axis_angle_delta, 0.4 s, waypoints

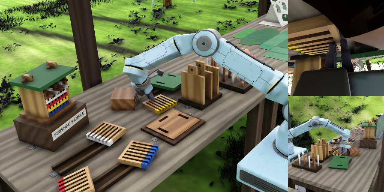R 675 129 30, -4 -42 -91, 100 -9 0, 9. Base. Camera -295 1087 771, 64 -60 -47, -71 -70 -8

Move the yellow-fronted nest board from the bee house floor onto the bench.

position: 0.0 0.0 0.0; rotation: 0.45 0.20 -0.87 0.8; gripper: 2.4
base: 0.0 -0.1 0.0
